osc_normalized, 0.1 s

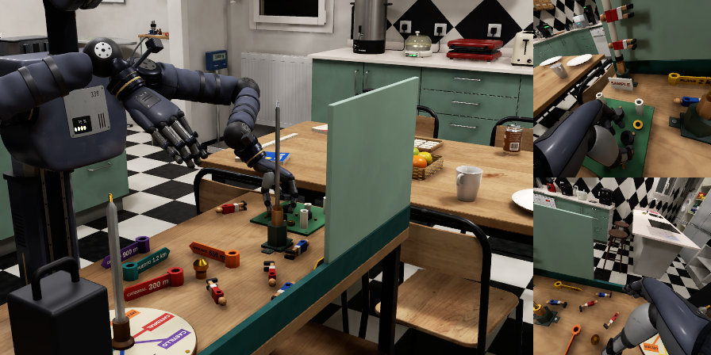R 561 -130 291, 6 40 -92, 99 -17 0, 96, tips 15 -12 123, 21 106 124, 4 106 125, -13 107 122, -28 104 102. L 515 269 39, 26 -30 -92, -74 -67 0, 20, tips 15 -22 124, 15 -71 126, 6 -43 75, -10 -40 67, -22 -39 59. Base. Camera 1373 -966 600, -56 77 -30, 81 59 0

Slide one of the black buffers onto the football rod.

[0.000, 0.000, 0.000, 0.000, 0.000, 0.000, -1.00, 0.000, 0.000, 0.000, 0.000, 0.000, 0.000, 0.000, 0.000, 0.000, 0.000, 0.000, 0.000, 0.000, 0.000, 0.000, 0.006, -0.003, -0.035, 0.000, 0.000, 0.000, 0.73, 0.000, 0.000, 0.000, 0.000, 0.006, 0.000, 0.000, 0.000, 0.000, 0.000, 0.000, 0.000, 0.000, 0.000, 0.000, 0.000, 0.000, 0.000]
